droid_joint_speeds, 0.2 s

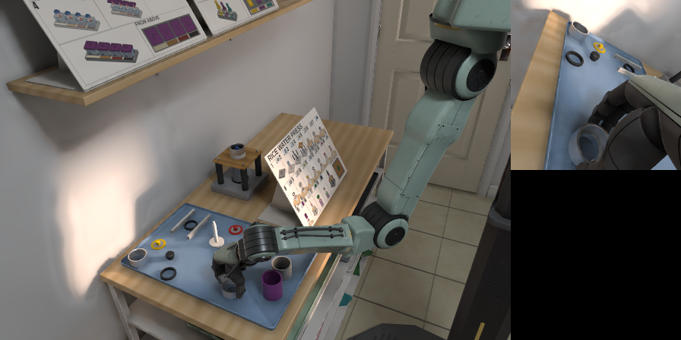R joints -57 14 94 -35 -95 67, 457 381 49, 0 0 -100, 96 -29 0, 51, tips 20 20 149, 31 90 150, 8 90 150, -13 48 73. Torso joints 680. Base. Camera -70 902 877, 53 -66 -53, -80 -59 -6

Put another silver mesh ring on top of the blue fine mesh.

[0.01, 0.00, 0.01, 0.00, 0.00, -0.01, 0.69, 0.000, 0.000, 0.000, 0.000, 0.000, 0.000, 0.000, 0.000, 0.000, 0.000, 0.006, -0.009, 0.000, 0.000, 0.000, 0.00]
